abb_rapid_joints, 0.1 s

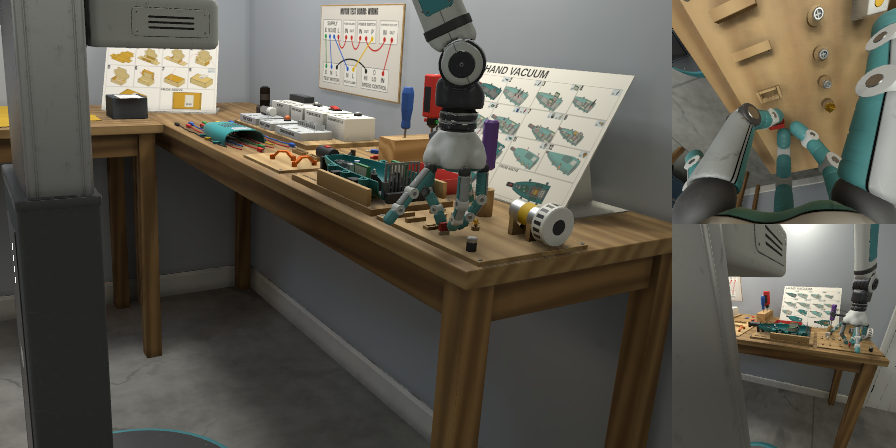R joints 40 58 95 1 27 31, 476 -348 883, 0 0 -100, 32 -95 0, 14, tips 0 -15 146, 112 -37 129, 9 13 147, -9 12 146, -113 -37 129. Torso joints 856. Base. Camera -221 -1229 1179, 46 84 -27, 88 -47 4
MoveAbsJ [40.1,58.1,94.6,0.5,27.1,30.8], vmax, fine, tool0;
g_MoveTo 14.4;
Set_thumb [0.0,-15.0,146.4];
Set_index [112.2,-36.5,129.5];
Set_middle [9.0,12.6,146.8];
Set_ring [-9.1,11.8,146.2];
Set_little [-113.1,-36.7,128.9];
Set_torso [855.7];
Set_base [0.0,0.0,0.0];

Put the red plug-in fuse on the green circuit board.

MoveAbsJ [40.1,57.9,95.0,-0.1,26.8,36.2], vmax, fine, tool0;
g_MoveTo 14.2;
Set_thumb [0.0,-15.1,146.4];
Set_index [113.0,-36.8,128.7];
Set_middle [8.9,12.6,146.8];
Set_ring [-9.0,11.9,146.3];
Set_little [-112.8,-36.4,128.8];
Set_base [-0.1,-0.1,0.0];
